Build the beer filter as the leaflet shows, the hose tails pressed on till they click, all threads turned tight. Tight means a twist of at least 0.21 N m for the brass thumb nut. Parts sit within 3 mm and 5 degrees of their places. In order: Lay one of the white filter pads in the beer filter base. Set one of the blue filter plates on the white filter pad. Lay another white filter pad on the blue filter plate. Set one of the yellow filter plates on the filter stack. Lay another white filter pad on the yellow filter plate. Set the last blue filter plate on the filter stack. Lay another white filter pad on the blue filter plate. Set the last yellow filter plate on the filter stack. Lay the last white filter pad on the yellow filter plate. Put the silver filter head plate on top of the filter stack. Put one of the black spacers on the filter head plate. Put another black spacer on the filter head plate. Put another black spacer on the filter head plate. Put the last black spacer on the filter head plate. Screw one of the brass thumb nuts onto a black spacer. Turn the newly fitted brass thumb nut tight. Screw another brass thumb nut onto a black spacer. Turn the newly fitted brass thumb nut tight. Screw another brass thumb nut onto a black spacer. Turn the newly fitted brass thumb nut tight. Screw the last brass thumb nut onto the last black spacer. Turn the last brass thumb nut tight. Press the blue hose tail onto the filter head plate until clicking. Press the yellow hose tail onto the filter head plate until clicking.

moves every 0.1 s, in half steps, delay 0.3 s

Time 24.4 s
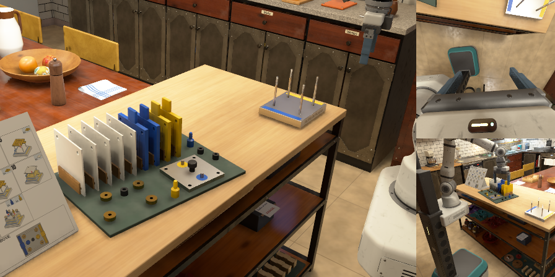C528 R617613586500600499541501591110e626517500

hold
B500500496
B500500486
B500500469
R502500501 B500500450
B500500432
R503500500 B500500418
R503500499 B500500406
B501499396
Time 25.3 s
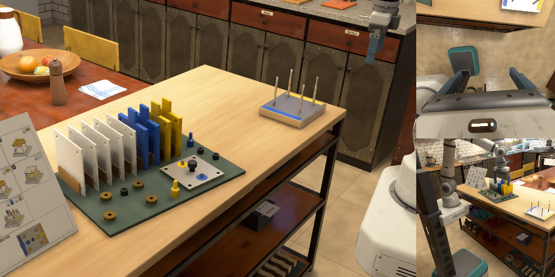C528 R624613587500600499547501589110e628517501

B501499391
R502502501500502500500 B501500389
R502498496 B501500392
B502498401
B500500416
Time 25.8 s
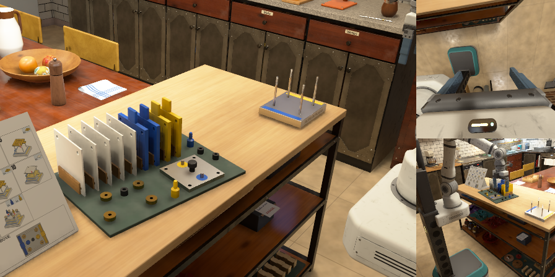C528 R652614588500600499566501575110e635517504

R497498495 B498501433
B500498452
R499504508 B501499469
R498502504500498500500 B507499474
B519499466
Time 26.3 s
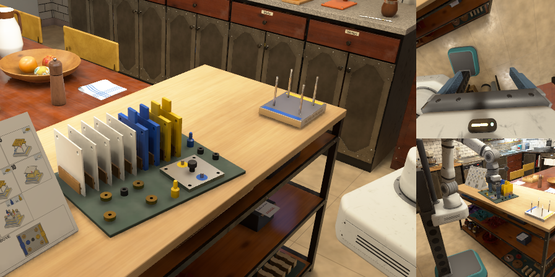C528 R678613582500600500582500558110e643517504

B531498455
B539499448
R498500500 B541499440
B539498437
B532498444
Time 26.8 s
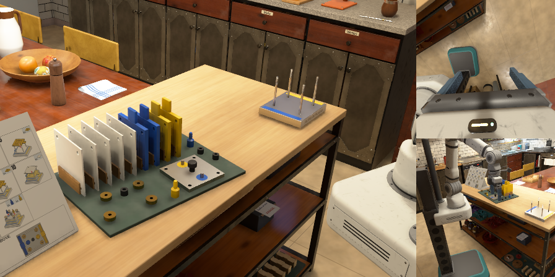C528 R684614588499600500586501551110e643517510

B519499459
hold
hold
R500500498
hold
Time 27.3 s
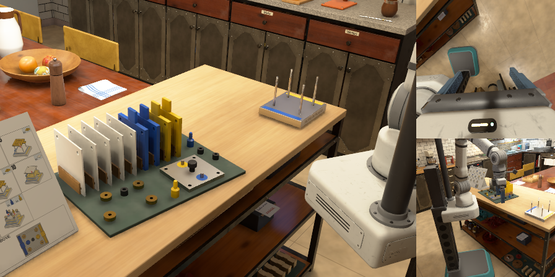C528 R690614594500600499592501539110e639517524

hold
hold
hold
hold
hold
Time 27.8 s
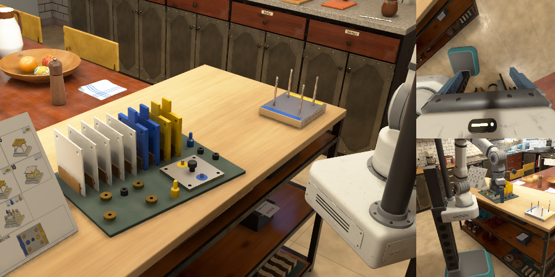C528 R690613593499600500592501539110e639517524

hold
B500500500 E501500
E516506
E545516
E581529
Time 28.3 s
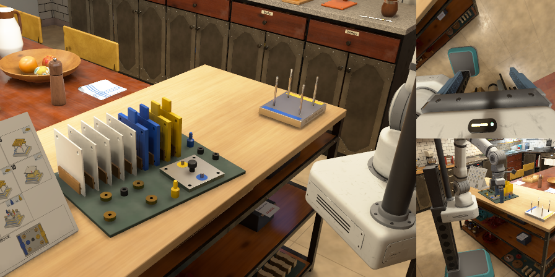C528 R690613592499600500592501539110e639517524

E609539
E620544
E611541
E582530
hold
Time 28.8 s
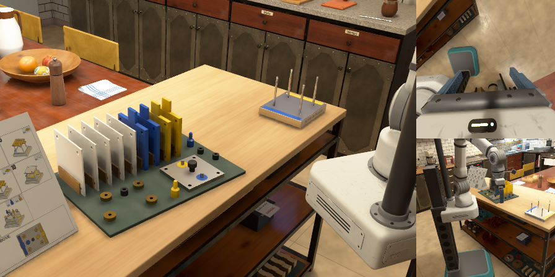C528 R690613592499600500592501539110e639517523

hold
hold
hold
hold
hold
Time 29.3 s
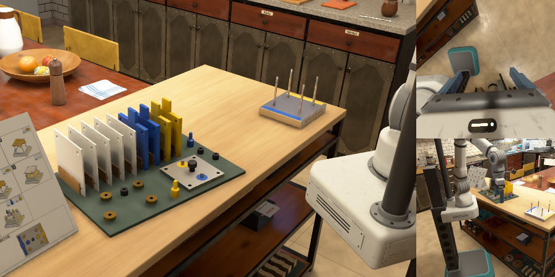C528 R690613593499600500592501539110e639517524

hold
R486502500500498500460
R466504497499494502460
R434506496499490502460
R411508495500486504460
R393508493500484504460
R387510492500482504460
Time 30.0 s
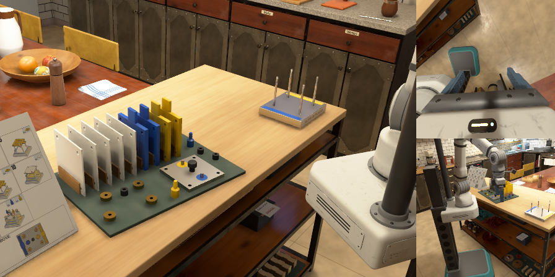C528 R686614592499600499591501541094e638517523

R385512491501482506460
R385514491502482508461
R384514492502482508500
R384516492502482508500
R382516491504484509500
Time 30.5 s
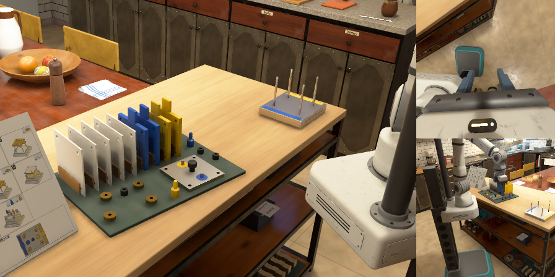C528 R659617590496600499584504554049e630515515

R385516491504484509500
R384514492505484510500
R384516492505486510500
R382516491507486512500
R383516490509486513500
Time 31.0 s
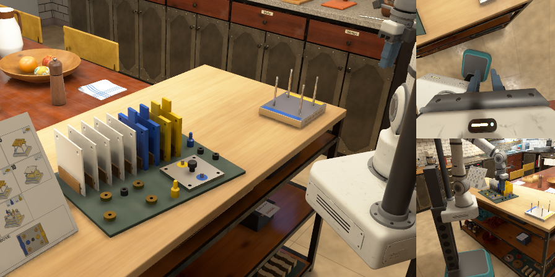C528 R630621588490599500575508566024e626514508

R383518490509488513500
R383518490510490514500
R382518489512492515500
R383518487512494515500
R383518482514494516500
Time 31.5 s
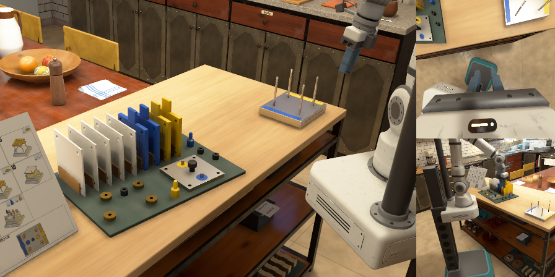C528 R601625585481598505566509574024e625514506

R385518479515496517500
R387516473515498517500
R387516468515502517500
R387516466514502519500
R388518464514504519500
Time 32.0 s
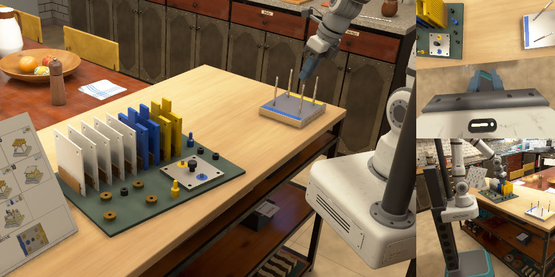C528 R572630581469594515562508578024e623514508

R390516461515504517500
R390516461516506515500
R388516460516506515500
R389516458515506514500
R390514456515506514500
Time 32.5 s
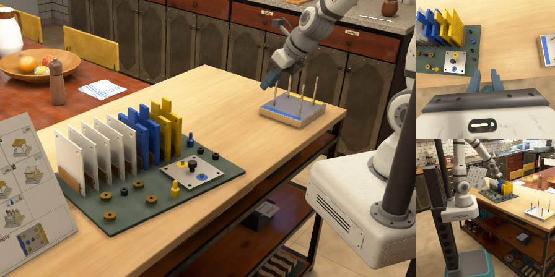C528 R544635572458586528563505578024e617515512

R391514455517508514500
R391516455517508514500
R393520456517508514500
R393520456516506515500
R396522455516506515500
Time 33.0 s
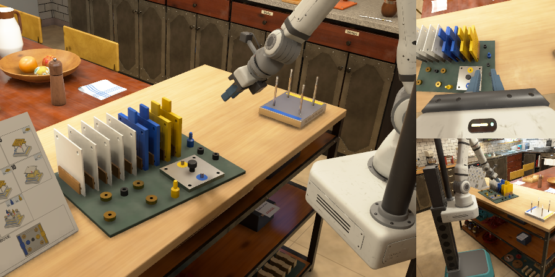C528 R518640561451576543567501574024e600518516

R396524455516506515500
R398526456515506517500
R401524458515504517500
R410522459514504516500
R432518469510502514500
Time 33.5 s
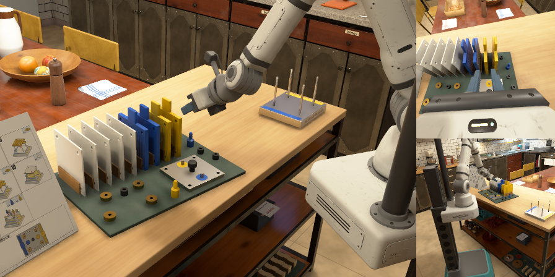C528 R491645550446563556571499570024e575528512

R456512479508502510500
R479504492
R492500497
hold
hold
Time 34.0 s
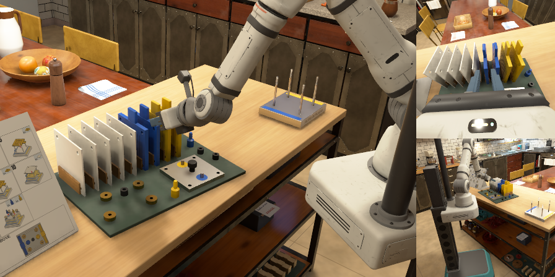C528 R475650543441551563573500568024e558540505

hold
R494510498
R484526495
R469550490501500498500
R458566485
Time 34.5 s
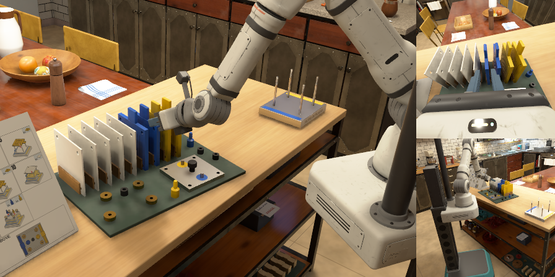C528 R473650542441550563573500568024e557541505

R453570492
R456560503
R461546520
R465534530
R472526529501500498500
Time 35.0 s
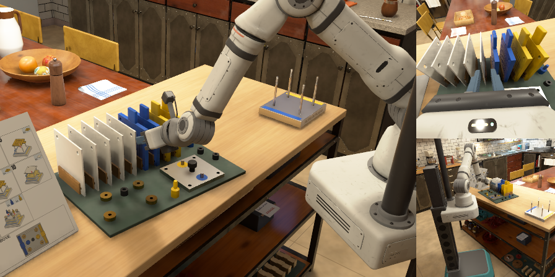C528 R465664540442550564574499568024e547551503

R479518522
R488510511
hold
hold
R502500501500500500476
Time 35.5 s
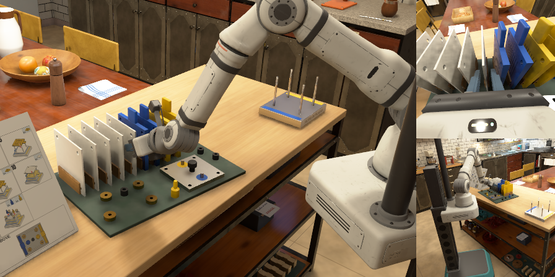C528 R457672546442550564574499568024e540561507

hold
hold
hold
R501498498
hold
hold
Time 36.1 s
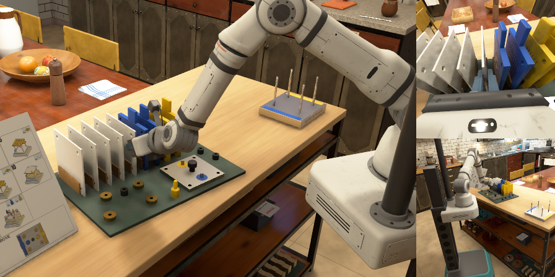C528 R457672547442550564574499568005e539562507

hold
R500484500
R500466500
R500444500
R502428501499500502500
R501416506496500502500
